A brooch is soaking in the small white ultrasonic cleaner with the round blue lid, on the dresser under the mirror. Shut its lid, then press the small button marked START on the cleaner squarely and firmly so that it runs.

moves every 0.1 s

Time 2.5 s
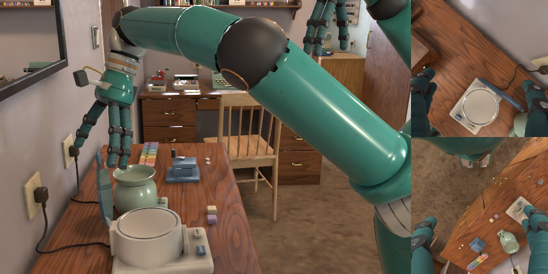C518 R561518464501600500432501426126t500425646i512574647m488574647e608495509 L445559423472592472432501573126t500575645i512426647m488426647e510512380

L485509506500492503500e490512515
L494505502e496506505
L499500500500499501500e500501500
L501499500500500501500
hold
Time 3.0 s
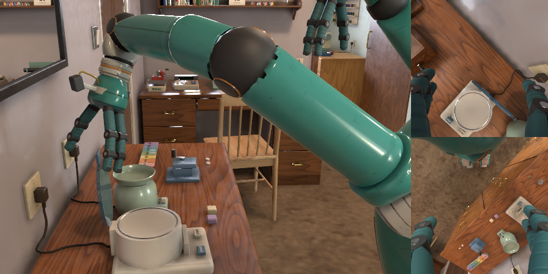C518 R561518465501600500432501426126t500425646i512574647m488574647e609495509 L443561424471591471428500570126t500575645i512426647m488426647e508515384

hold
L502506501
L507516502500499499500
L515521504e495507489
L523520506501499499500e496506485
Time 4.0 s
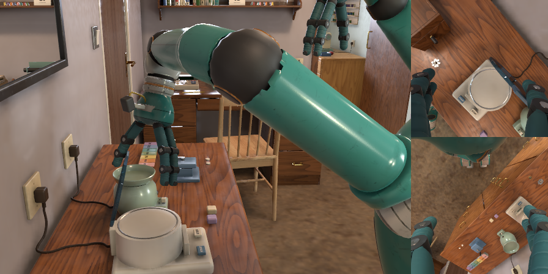C518 R561518465501600500432501426126t500425646i512574647m488574647e609495509 L468571428482594473423503563126t500575645i512426647m488426647e508515376

L542509508505489489500
L540515508505489488500
L538521508505489488500
L533526507505489488500
L529530506505489488500e493511494
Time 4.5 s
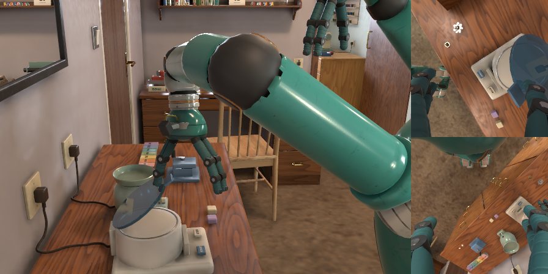C518 R561518465501600500432501426126t500425646i512574647m488574647e608495509 L489582432507598480413516547126t500575645i512426647m488426647e507517373

L523533504505490489500e492513494
L516535503504491490500e492514495
L510531501503494493500e494511497
L505523501502497496500
L502513500
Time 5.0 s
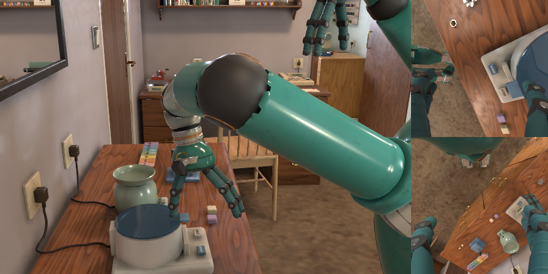C518 R561518465501600500432501426126t500425646i512574647m488574647e608495509 L496597434522597486411525537126t500575645i512426647m488426647e504522372

L500505500501499500500
hold
hold
L501499500
L506492499
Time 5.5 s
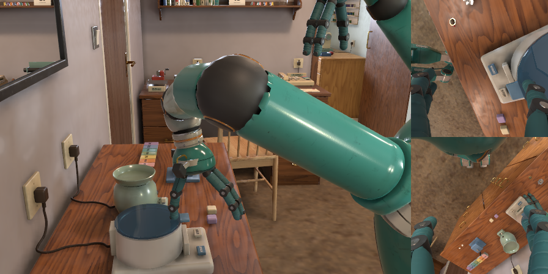C518 R561518465501600500432501426126t500425646i512574647m488574647e608495509 L496598433522597487410525537126t500575645i512426647m488426647e504523371

L512485497
L522485494
L530492492
L528508492
L521523494
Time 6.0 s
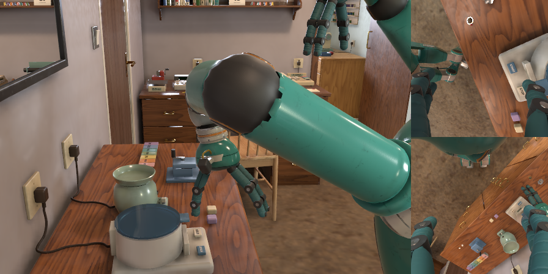C518 R561518464501600500432501426126t500425646i512574647m488574647e608495509 L509596430521597487410524537126t500575645i512426647m488426647e505522365

L512532497
L505534499500500499500
L502530499e494508506
L500524499
L500518500
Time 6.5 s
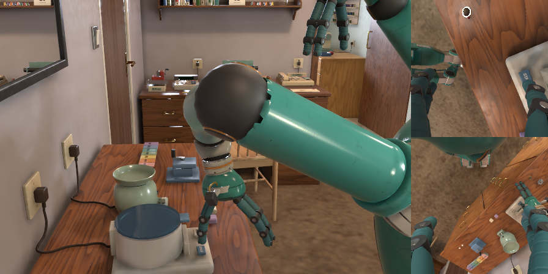C518 R561518464501600500432501426126t500425646i512574647m488574647e609495509 L511612429522597487411525537126t500575645i512426647m488426647e503525368

L500514500
L500511500
L500509500
L500506500
hold
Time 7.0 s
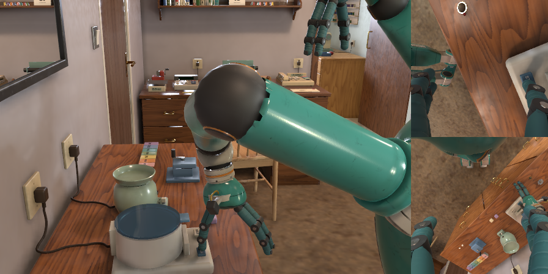C518 R562518464501600500432501426126t500425646i512574647m488574647e609495509 L511615429520597488410523537126t500575645i512426647m488426647e503525369

hold
hold
L500493500
L501480501
L503465503
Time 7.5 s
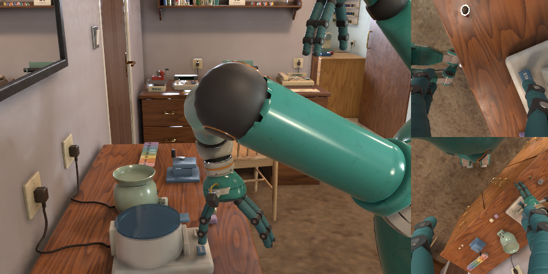C518 R561518465501600500432501426126t500425646i512574647m488574647e608495509 L511610429521597487410524537126t500575645i512426647m488426647e503524368

L505457504
L508454506
L509454508e506491500
L511456510e505491503
L512459510
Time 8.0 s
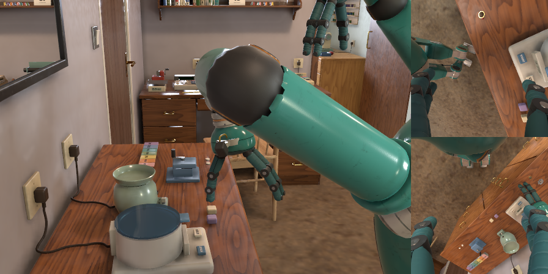C518 R561518464501600500432501426126t500425646i512574647m488574647e608495509 L516585433522597487411525537126t500575645i512426647m488426647e507519366

L510467509
L508478506
L504489503
hold
hold
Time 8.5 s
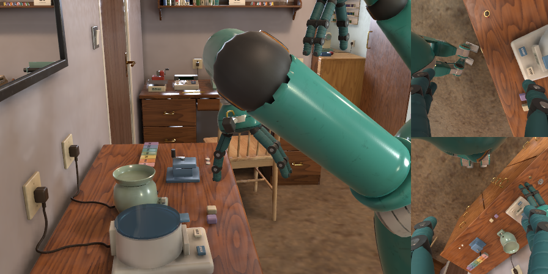C518 R561518464501600500432501426126t500425646i512574647m488574647e609495509 L519577435522597487411525537126t500575645i512426647m488426647e509515368

hold
hold
hold
hold
hold
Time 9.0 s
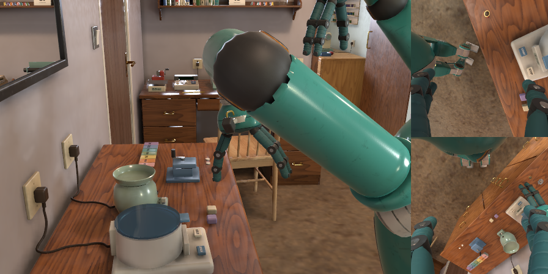C518 R561518464501600500432501426126t500425646i512574647m488574647e609495509 L519577435522597487411525537126t500575645i512426647m488426647e509515368

hold
L500500501
hold
L500500500
hold
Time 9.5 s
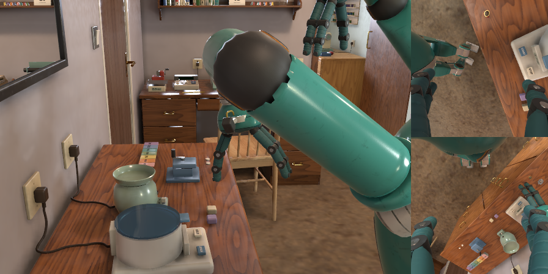C518 R561518465501600500432501426126t500425646i512574647m488574647e609495509 L519577436522597487411525537126t500575645i512426647m488426647e509515369

hold
hold
hold
hold
hold
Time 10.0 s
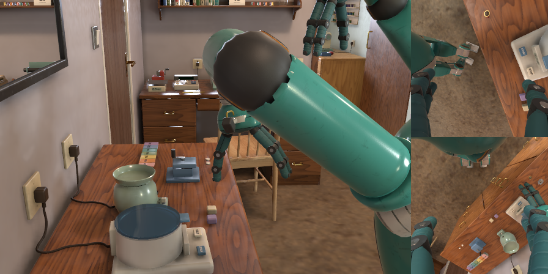C518 R561518464501600500432501426126t500425646i512574647m488574647e609495509 L519577435522597487411525537126t500575645i512426647m488426647e509515368

done
